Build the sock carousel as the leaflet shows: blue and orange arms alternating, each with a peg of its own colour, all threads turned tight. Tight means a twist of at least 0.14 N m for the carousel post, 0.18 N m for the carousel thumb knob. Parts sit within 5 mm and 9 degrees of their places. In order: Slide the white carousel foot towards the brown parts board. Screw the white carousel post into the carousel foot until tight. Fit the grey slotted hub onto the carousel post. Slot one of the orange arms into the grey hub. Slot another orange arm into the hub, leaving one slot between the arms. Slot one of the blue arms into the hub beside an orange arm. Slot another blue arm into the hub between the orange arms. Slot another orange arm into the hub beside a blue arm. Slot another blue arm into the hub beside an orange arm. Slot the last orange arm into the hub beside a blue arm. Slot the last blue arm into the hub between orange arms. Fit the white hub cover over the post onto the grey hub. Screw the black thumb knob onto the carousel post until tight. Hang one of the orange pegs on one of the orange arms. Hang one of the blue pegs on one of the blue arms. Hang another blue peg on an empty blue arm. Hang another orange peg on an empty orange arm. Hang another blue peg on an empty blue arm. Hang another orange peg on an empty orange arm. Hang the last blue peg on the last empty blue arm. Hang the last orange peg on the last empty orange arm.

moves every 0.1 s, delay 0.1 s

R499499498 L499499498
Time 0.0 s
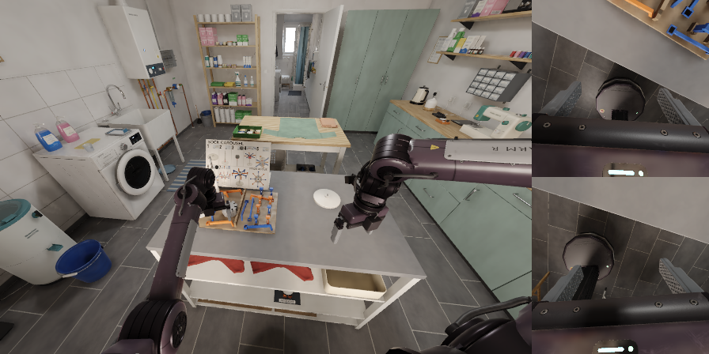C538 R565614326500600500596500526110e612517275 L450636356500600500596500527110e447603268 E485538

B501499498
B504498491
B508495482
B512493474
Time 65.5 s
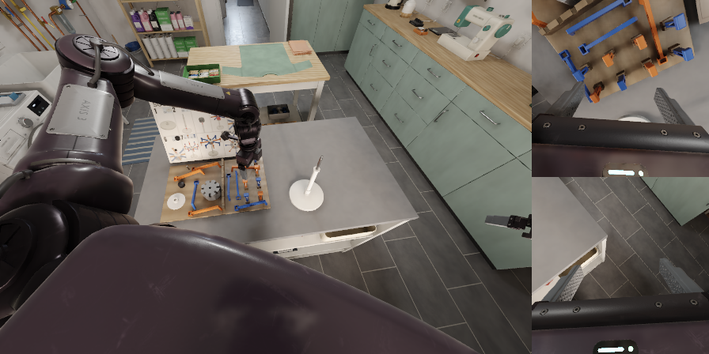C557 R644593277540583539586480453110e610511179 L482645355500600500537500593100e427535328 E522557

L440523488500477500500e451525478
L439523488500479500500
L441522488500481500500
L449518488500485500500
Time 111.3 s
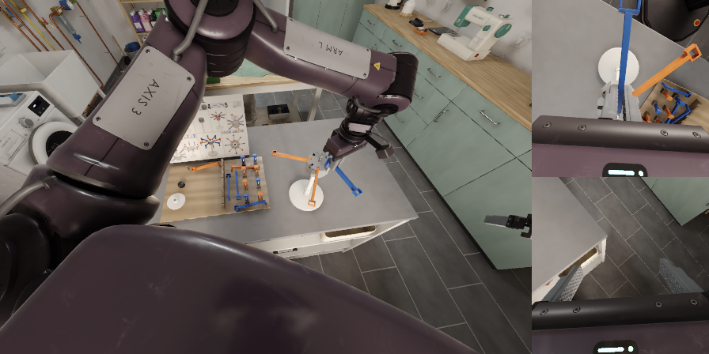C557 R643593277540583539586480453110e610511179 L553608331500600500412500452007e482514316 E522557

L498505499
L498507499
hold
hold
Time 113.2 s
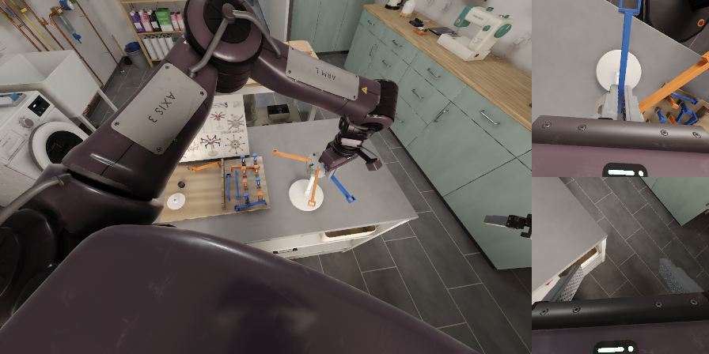C557 R643593277540583539586480453110e610511179 L553620331500600500412500452007e484521319 E522557

hold
hold
hold
L497493499500502500504
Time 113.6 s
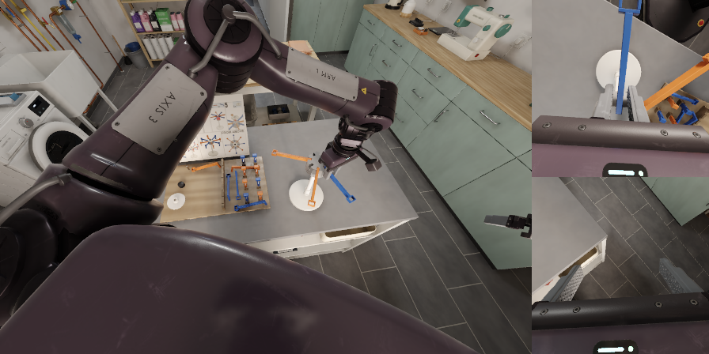C557 R643593277540583539586480453110e610511179 L553620331500600500412500452020e484521318 E522557

L495484499500505500500
L489476499500509500500
L480472498500514500500
L470478498500519500500e475476501
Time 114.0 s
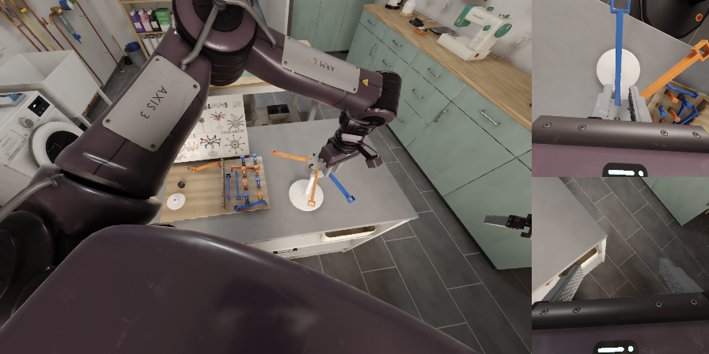C557 R643593277540583539586480453110e610511179 L551614331500600500409500459024e481517318 E522557

L459491499500524500500e468480503
L452505499500529500500e464488506
L448518499499535500500e465494507
L447529499499540500500
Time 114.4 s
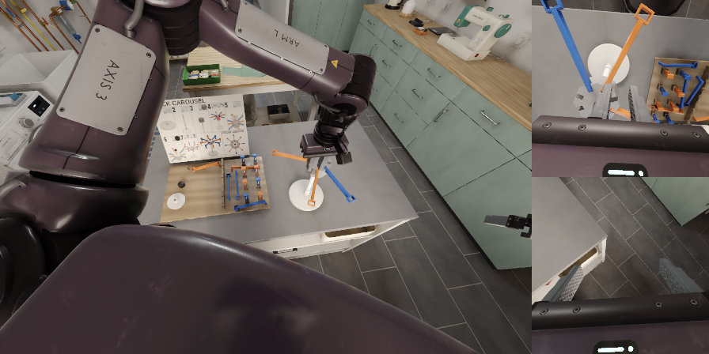C557 R643593277540583539586480453110e610511179 L535610331500600500400500494024e466508320 E522557

L448537498500544500500e466515513
L450542498500547500500e461534519
L452545498500547500500e460543518
L455548499500545499500e462546513
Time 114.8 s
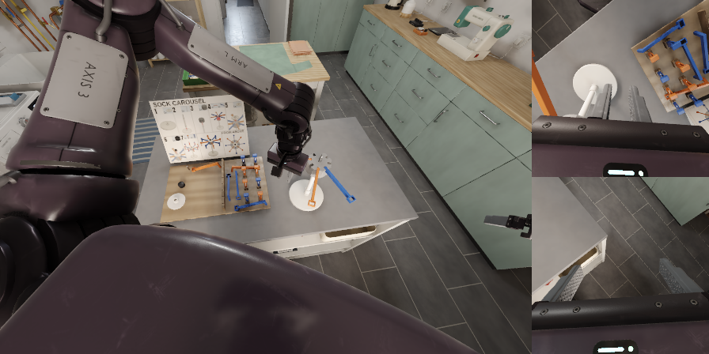C557 R643593277540583539586480453110e610511179 L513625330500600500418500557024e450515326 E522557

L457550499500541500500e463547508
L462547498501535500500e467547503
L469542498501527500500e471545499
L478533499500518500500e481533498
